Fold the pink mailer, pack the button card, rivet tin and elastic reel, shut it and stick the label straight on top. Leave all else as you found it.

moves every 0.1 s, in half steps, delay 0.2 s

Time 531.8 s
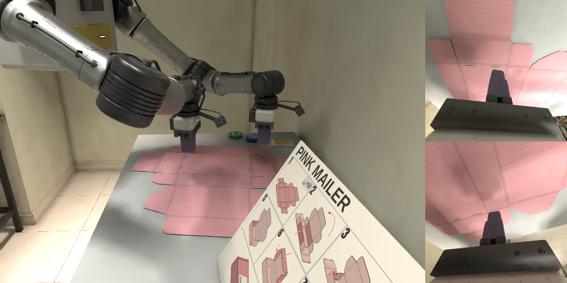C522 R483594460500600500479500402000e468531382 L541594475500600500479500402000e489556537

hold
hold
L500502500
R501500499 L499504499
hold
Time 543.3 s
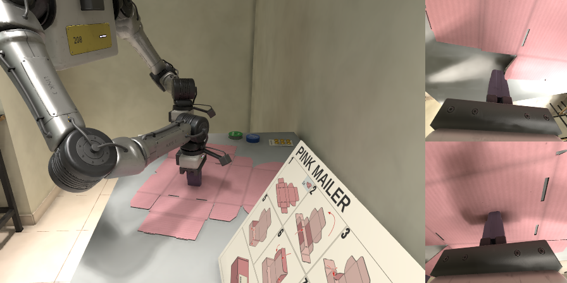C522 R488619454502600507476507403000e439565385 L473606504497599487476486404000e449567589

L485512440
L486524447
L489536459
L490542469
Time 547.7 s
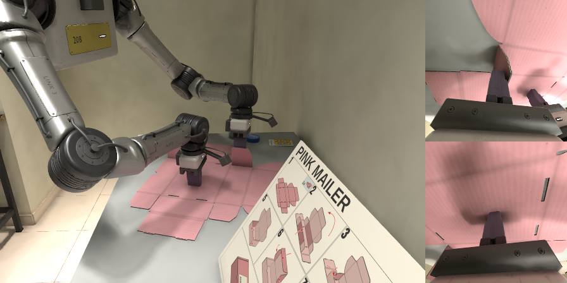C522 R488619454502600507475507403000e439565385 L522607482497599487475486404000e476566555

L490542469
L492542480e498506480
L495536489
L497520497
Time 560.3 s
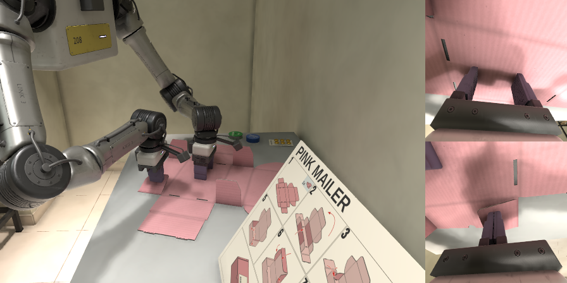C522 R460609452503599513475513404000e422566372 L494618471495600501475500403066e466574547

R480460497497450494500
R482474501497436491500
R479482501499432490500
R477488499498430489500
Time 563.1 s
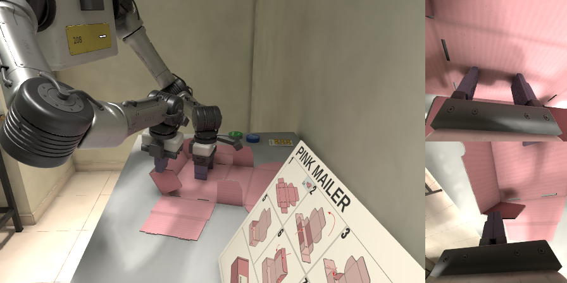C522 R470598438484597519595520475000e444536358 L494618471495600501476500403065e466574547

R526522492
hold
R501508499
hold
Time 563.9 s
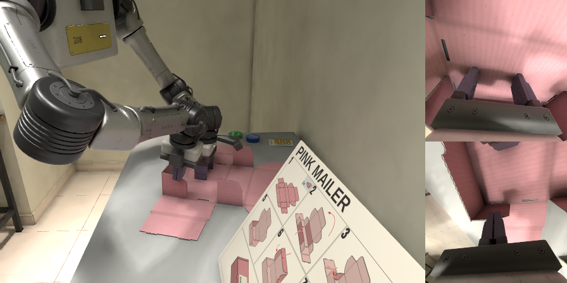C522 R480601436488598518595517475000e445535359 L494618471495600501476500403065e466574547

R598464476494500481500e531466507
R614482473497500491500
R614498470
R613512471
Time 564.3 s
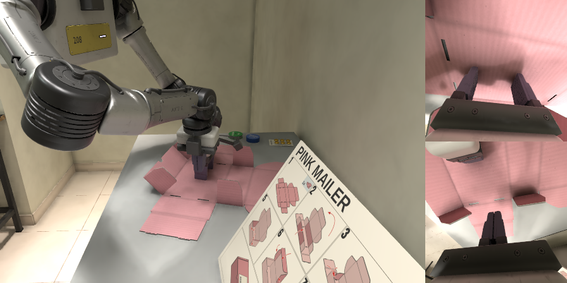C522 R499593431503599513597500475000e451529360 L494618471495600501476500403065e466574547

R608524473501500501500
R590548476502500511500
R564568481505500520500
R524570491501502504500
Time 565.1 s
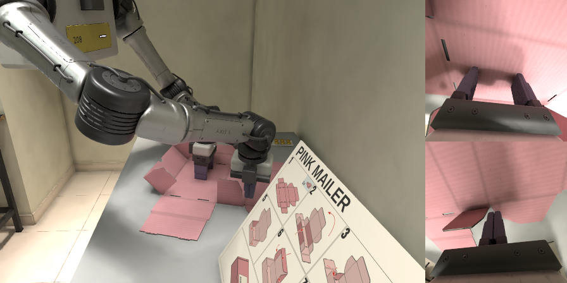C522 R523609424503599513597501474000e460535373 L494618471495600501476500403065e466574547

R479484504
R474476505
R469470507
R459468511500500500500
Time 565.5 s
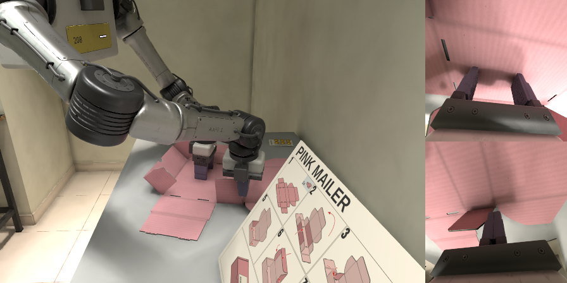C522 R520606425504599513597499474000e458533370 L494618471495600501476500403065e466574547

R449468515500500497500
R434474518498498489500
R427480519495498480500
R422496519492500477500
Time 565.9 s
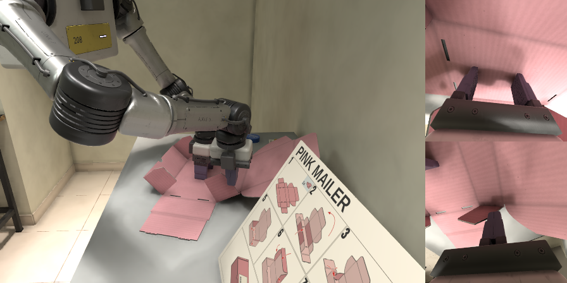C522 R511598428509599512596494474000e453531364 L494618471495600501476500403065e466574547

R424508519494500479500
R430520519495500480500
R440526515495500480500e473524492
R453528511496500487500
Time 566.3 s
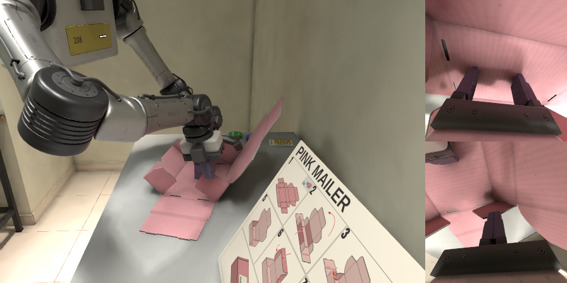C522 R497598431526596507594476475000e446534359 L494618471495600501476500403065e466574547

R467528509499498493500
R479528506
R487526501
R496520498
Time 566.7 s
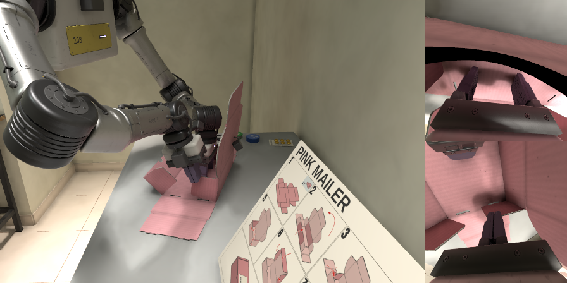C522 R490603433534594506592469476000e442538358 L494618471495600501476500403065e466574547

hold
hold
L500482503
L501440504501506504509
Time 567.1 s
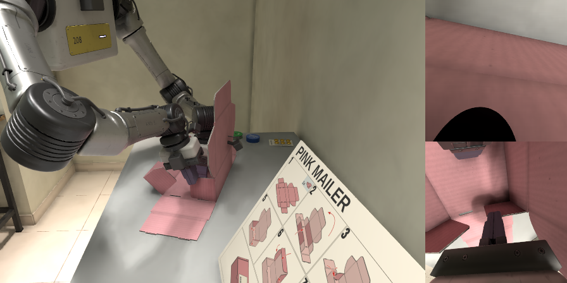C522 R489604434533594507592469476000e442538358 L494618471495600501476500403065e466574547

L498404507497520500500
L491398514496534496500e546464528
L481420523497550494500e566442548
L476444530497562494500e565436555
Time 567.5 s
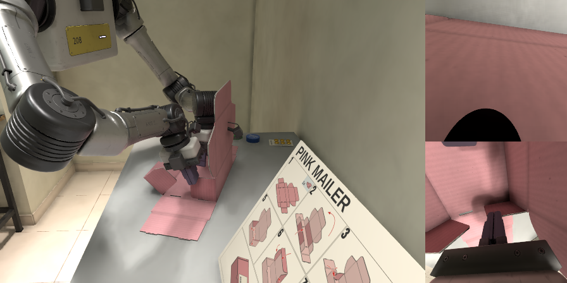C522 R489604434534594507592469476000e442538358 L493602473496600501463499407074e472570550

L473466536499568496500e539452551
L470482536499570499500e521466546
L473494539500568500500
L476498542500568500500
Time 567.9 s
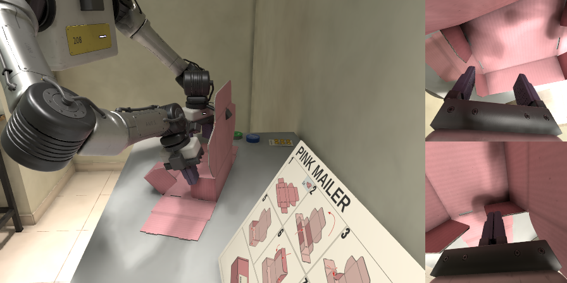C522 R489604434534594507592469476000e442538358 L488593480500600500424500435074e481560560

L477500546500568500500
L476500547500568500500
L477500546500568500500
L476504542500566500500
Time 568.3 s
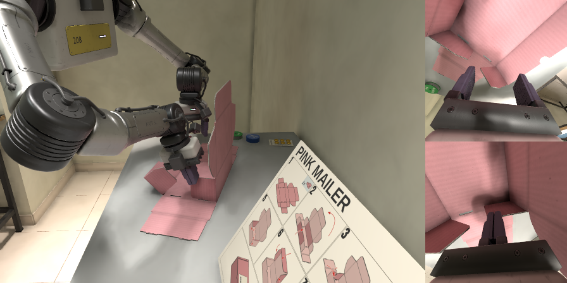C522 R489604434534594507592469476000e442538358 L483593489500600500402500479074e483554571

L481524532500556500500
L485544522501546501500
L498538510501526501500
L516522499
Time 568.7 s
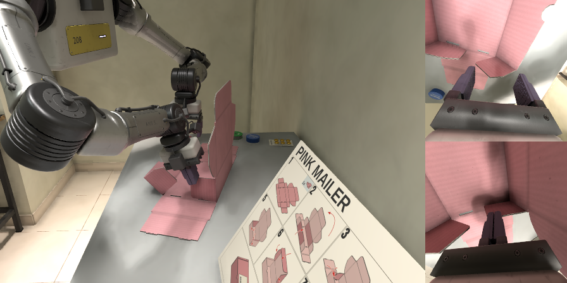C522 R489604434534594507592469476000e442538358 L479598497500600500402500522074e482550578

L536502491
L551490488
R500514497497502503500 L557490485
R500514497 L557500485
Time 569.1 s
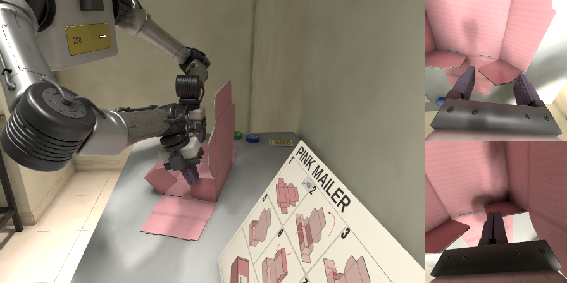C522 R489604434534594507592469476000e442538358 L485599495500600500403500525075e484549577

L549510487e506502486
L540516490e502508487
L529520492
L519520496499500499489
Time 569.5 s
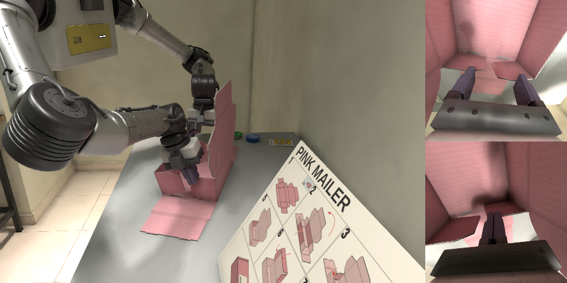C522 R489604434534594506592469476000e442538358 L496600492499600500403499525074e486548573

L508518500
L501516501
hold
hold
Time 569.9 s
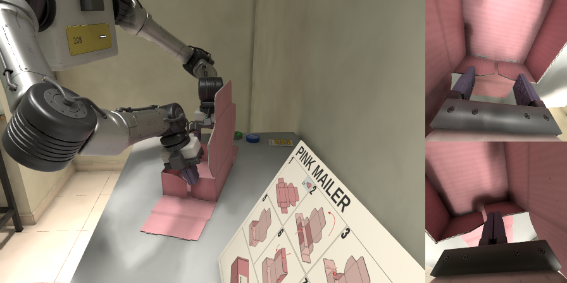C522 R489604434534594506592469476000e442538358 L499602492499600499403499525073e487549572

L494514503
R500514497499500501500
hold
hold
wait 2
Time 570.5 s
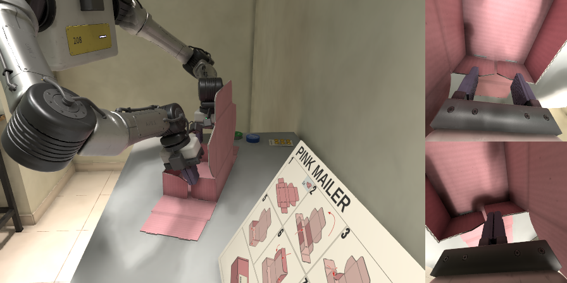C522 R489604434534594506592468476000e442538358 L499602492500600499403500525063e486549572

R496482487504516513540
R491456476509532524540
R487454463512544527540
R482476457510552526540
R476490451508558520540
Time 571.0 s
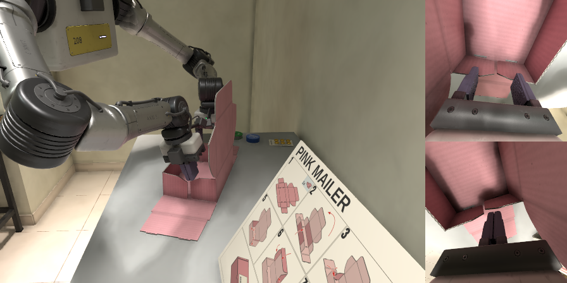C522 R487597429523597506588482457003e440535355 L499602492500600499403500525063e486549572

R473496448505560517538
R472498447504560516500e464488473
R475498444502560514500
R478500441501560513500
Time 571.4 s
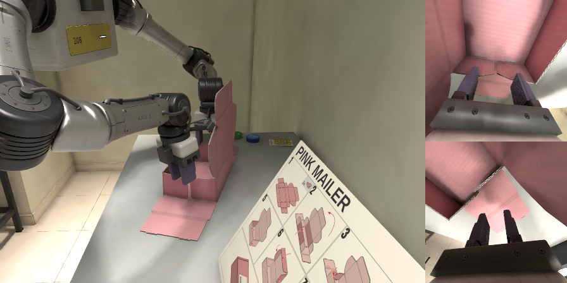C522 R482595418511599504563496422039e433533349 L499602492500600499403500525063e487549572

R478506441501560513500
R482516440500562511500
R484530439500562508500
R484540439498558507500
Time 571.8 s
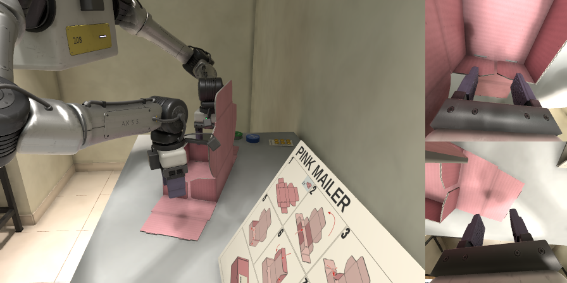C522 R478596406503600501522501403050e424531345 L499602492500600499403500525063e486549572

R484542441497552506500
R490528466497532503500
R496510487500512500500
R500502500
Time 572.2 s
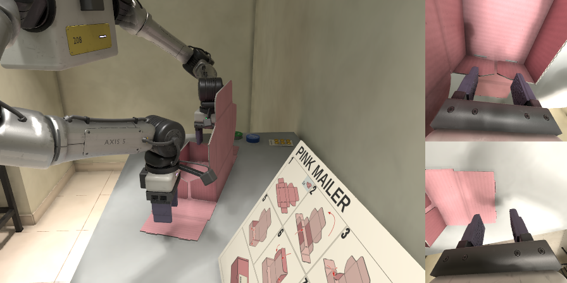C522 R475604395500600499487499401050e418532343 L499602492500600499403500525063e486549572

hold
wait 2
R499500501
R500500503
hold
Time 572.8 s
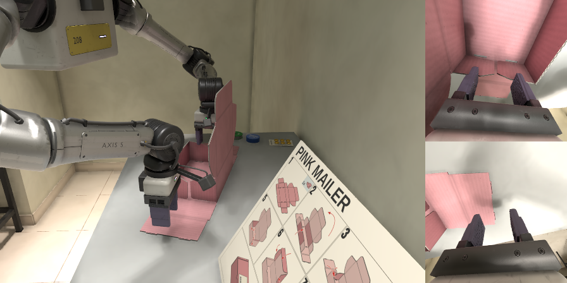C522 R475604395500600500486500401050e417532343 L499602492500600499403500525063e486549572

hold
R497500500
hold
R495510489500506500500
R488528467500518500500
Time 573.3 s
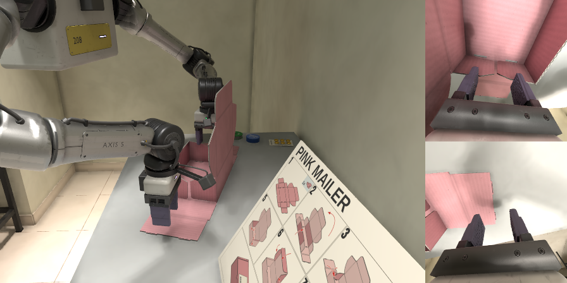C522 R475604395500600500486500401050e418532343 L499602492500600499403500525063e486549572

R484544457500520500500 L496514501
R487554463e487504498 L496516501
R492550477 L496520501
R496540490 L496522501
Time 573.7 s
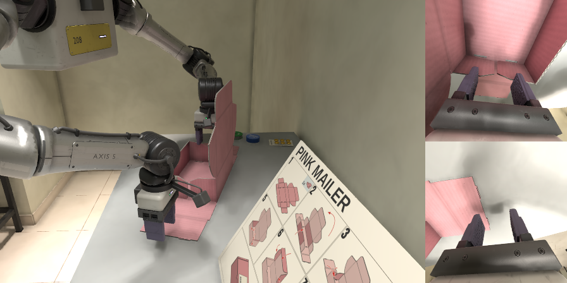C522 R473612388500600500475500403050e414533342 L499602492500600499403500525063e486549572

R497530497 L496524501
R500520500
R501510504
R500504508
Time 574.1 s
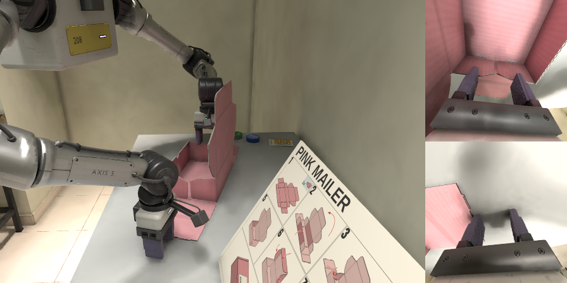C522 R473619387500600500476500403050e414535343 L499602492500600499403500525063e486549572

R501504513
R502504517
R502496517
R501480513
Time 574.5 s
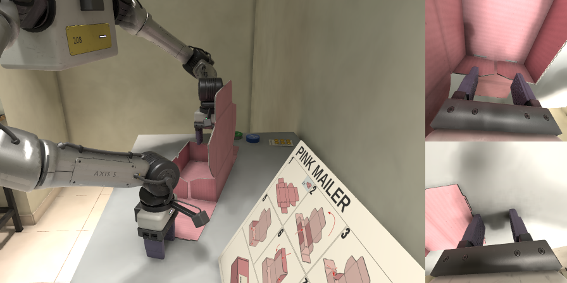C522 R473619389500600500476500403048e415536344 L499602492500600500403500525063e486549572

R502466517509502497500
R503460524524500494500
R506462533536500491500
R509464541540500490500
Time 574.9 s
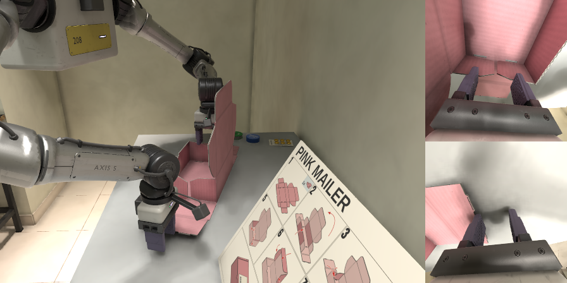C522 R473614390501600506475506403047e414534342 L499602492500600500403500525063e486549572

R511472553536500491500 L496522501
R513484561529500492500 L496518501
R513494564511500498500 L496514501
R512496557487500504500 L496512501
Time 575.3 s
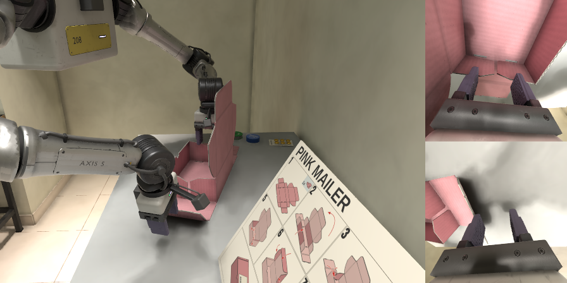C522 R476608399508595529476530408049e411532341 L499602492500600500403500525063e487549572

R510506543469500507500e560526532 L496510501
R505528520460500510500e560526535
R500540500464500509500
R496540496473500506500
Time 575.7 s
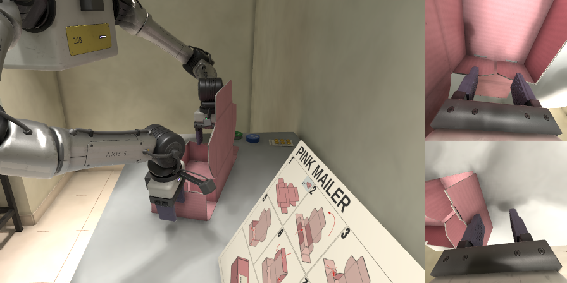C522 R478609407503599513475513404050e421538347 L499602492500600500403500525063e486549572

R497524500484500504500
R498498504
R501476510
R504460519
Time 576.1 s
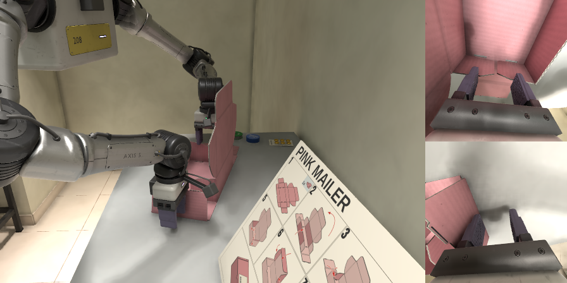C522 R478614407500600500475500403049e425541350 L499602492500600500403500525063e486549572

R507452534
R511448550
R515452563
R517462574
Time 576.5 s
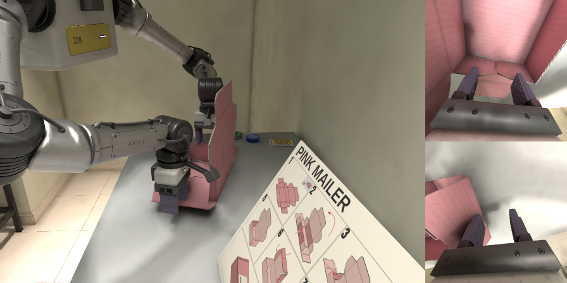C522 R480603414500600499475499403049e429540351 L499602491500600500403500525063e487549572

R520478583
R521494587e558522556
R519510576
R514524556
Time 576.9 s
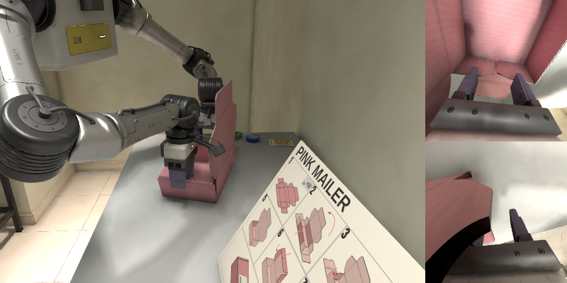C522 R483598429500600500475500403049e440543360 L499602491500600499403500525064e486549572

R506534533
R501536516
R498540504
R496542498
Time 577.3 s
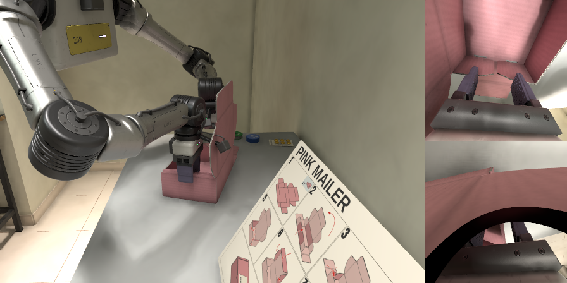C522 R486604437500600500475500403050e444548367 L499602491500600499403500525064e486549572

R495542491
R495542489
R496530490491500503468
R499512496480500505500
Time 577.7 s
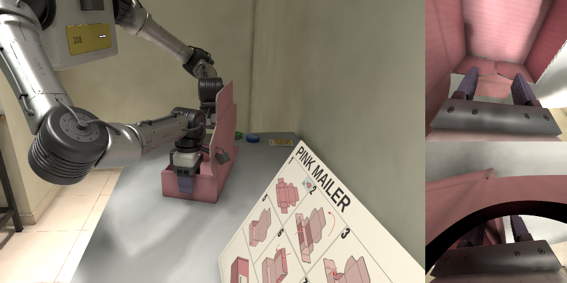C522 R485612436500600500475500403050e442551368 L499602491500600499403500525064e486549572

R499500496471500508500
R497496491467500509500
R496496484471500508500e530494524
R495498483481500504500
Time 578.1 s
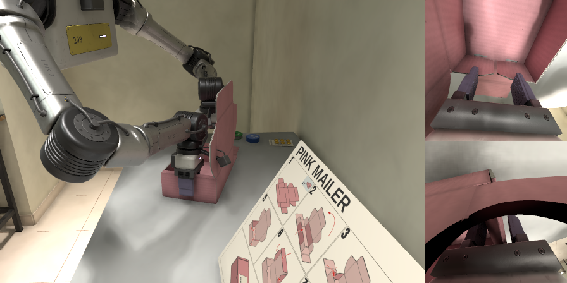C522 R485613436495598483476483405036e447551374 L499602492500600500403500525063e486549572

R496500490
R496502493493500501500 L494512500
hold
R496504496
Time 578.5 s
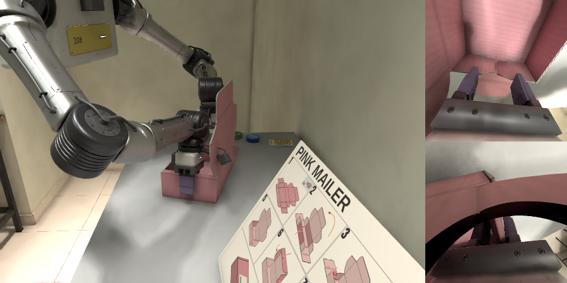C522 R485613434494597477476476406026e449550375 L499602492500600499403500525063e486549572

R496510496
R497520497
R497524497496500501504
R497530500
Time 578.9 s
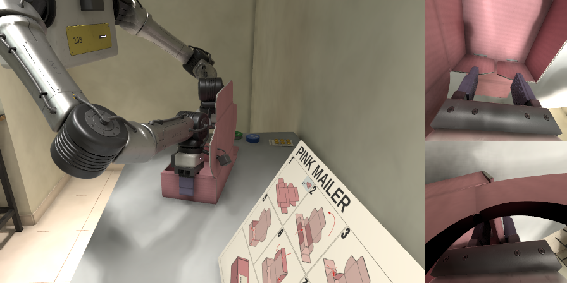C522 R485613434494597476476476406025e448551375 L499602492500600499403500525063e486549572

R497532500
R496530501496500501504
R497530503
R497530503
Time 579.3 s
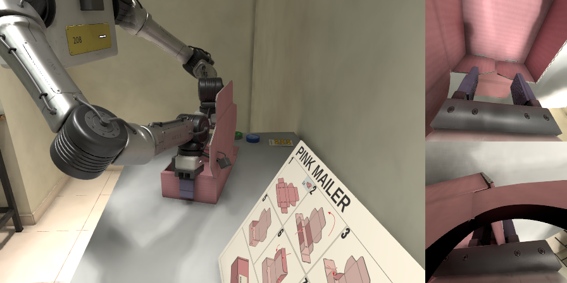C522 R485615433494597475476474406024e448551376 L499602491500600499403500525063e486549572

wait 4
R496532504
hold
R496534504
hold
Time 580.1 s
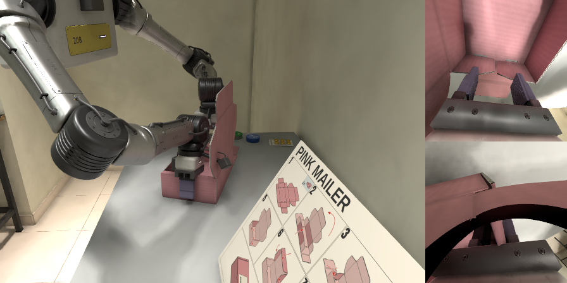C522 R485615433494597475476474406024e448552376 L499602491500600499403500525063e486549572

hold
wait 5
R496522504
R496510504
R496500504
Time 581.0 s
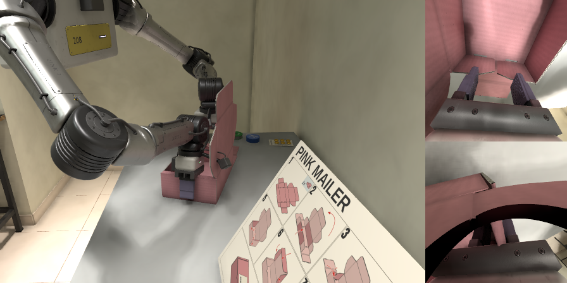C522 R485615433494597475476474406023e448552376 L499602491500600499403500525063e486549572

R497492503500500500492
R498488504
R498488504
hold
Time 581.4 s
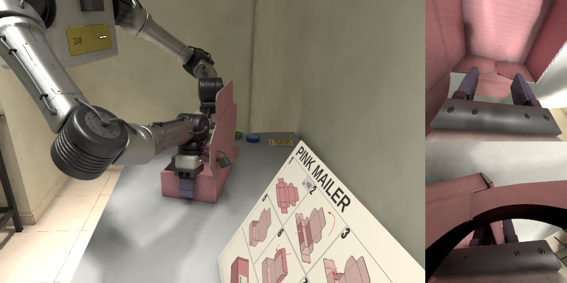C522 R485614433494597475476474406022e448551375 L499602492500600499403500525063e487549572

hold
hold
hold
R497512500
R497524500
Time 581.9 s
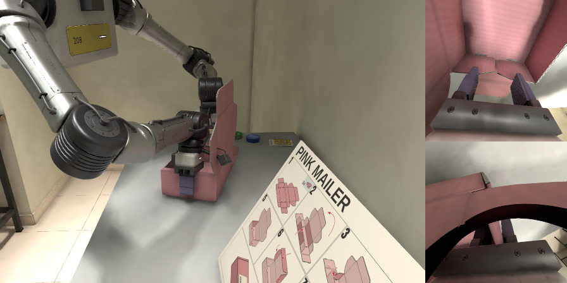C522 R485613433494597476476475406020e448551375 L499602492500600500403500525063e486549572

R499526501
R497522503
R497528503
R497530503e507506513
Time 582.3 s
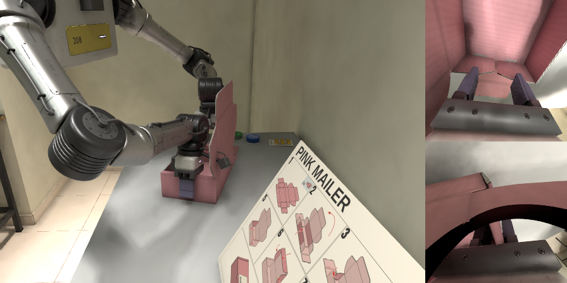C522 R485615433494597477476476406021e448552375 L499602491500600499403500525063e486549572

R497530503
R497530503
hold
hold
